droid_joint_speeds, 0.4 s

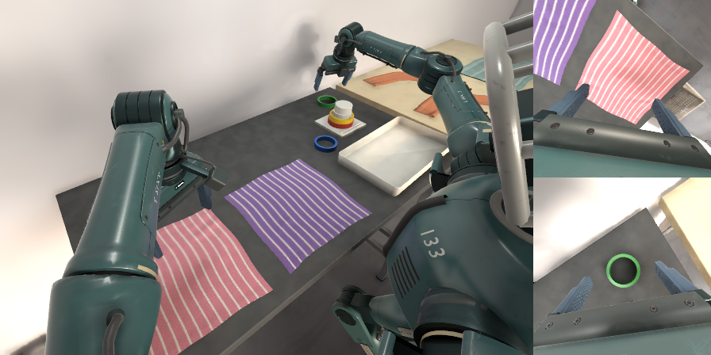R joints 117 63 -117 50 -89 77 25, 531 -644 82, 27 -24 -93, -64 -77 1, 110. L joints 122 36 -103 88 -64 98 -130, 476 181 157, 0 0 -100, 0 100 0, 110. Torso joints 243. Base. Camera 195 358 540, 39 -63 -68, -85 -53 0

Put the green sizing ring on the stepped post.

[-0.10, 0.04, 0.00, 0.05, 0.00, -0.11, 0.04, 0.00, 0.00, 0.00, 0.00, 0.00, 0.00, 0.00, 0.00, 0.00, 0.000, 0.000, 0.000, 0.000]
